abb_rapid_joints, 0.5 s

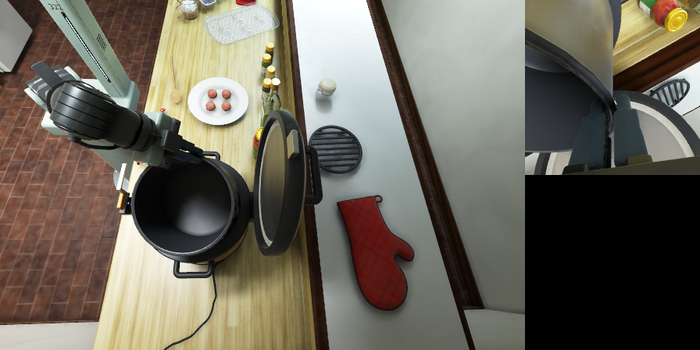R joints -47 125 191 191 28 -103 -15, 513 647 198, -13 53 -83, -94 19 27, 10. Camera 765 759 680, -39 8 -92, 2 100 8
MoveAbsJ [-47.1,124.8,190.6,190.6,28.4,-103.3,-15.4], vmax, fine, tool0;
g_MoveTo 10.3;

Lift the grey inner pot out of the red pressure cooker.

MoveAbsJ [-44.1,123.5,198.8,198.8,34.1,-104.7,-14.4], vmax, fine, tool0;
g_MoveTo 24.3;
